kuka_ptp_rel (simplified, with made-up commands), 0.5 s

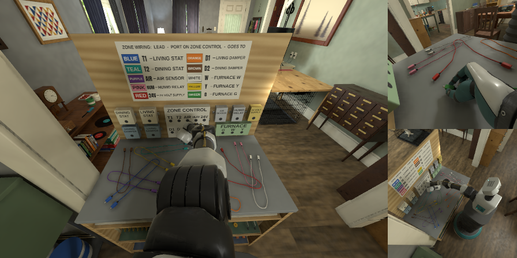R joints -14 65 33 -134 99 14, -43 -707 876, -55 -46 -70, -64 77 0, 1, tips 16 34 124, 16 56 126, 7 44 69, -10 40 60, -21 39 55. Torso joints 440. Base. Head -83 39. Camera -1 -93 1554, 9 -77 -63, -99 -12 0

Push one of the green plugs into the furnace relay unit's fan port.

PTP_REL {A1 -7.04, A2 5.19, A3 19.01, A4 3.23, A5 0.45, A6 2.06}
GRIP(0.0)
SET_thumb({thumb_x -0.8, thumb_y -6.3, thumb_z 3.0})
SET_index({index_x -1.3, index_y 5.5, index_z 3.1})
SET_middle({middle_x 0.1, middle_y 0.3, middle_z -4.7})
SET_ring({ring_x 0.2, ring_y 0.8, ring_z -3.0})
SET_little({little_x -0.9, little_y 1.0, little_z -3.0})
